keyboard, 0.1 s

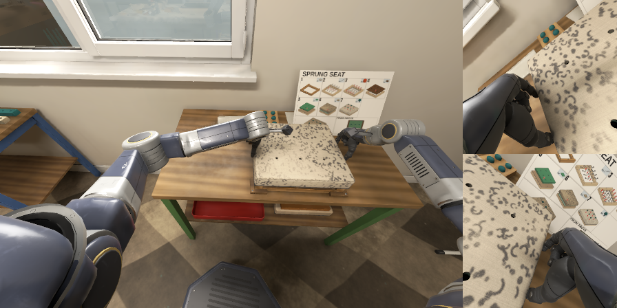R 445 518 458, -3 100 1, 5 -1 100, 49, tips 10 3 124, 12 91 125, 6 44 72, -10 41 64, -21 39 58. L 90 517 474, 2 100 0, -3 0 -100, 47, tips 10 -5 125, 12 -90 125, 6 -44 69, -10 -41 61, -22 -40 55. Base. Head 11 50. Camera 611, 0 77 64, 100 0 0

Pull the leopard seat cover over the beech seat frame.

R> f4 z2 middle 0 0 2 L> a1 f3 z4 thumb 1 1 0
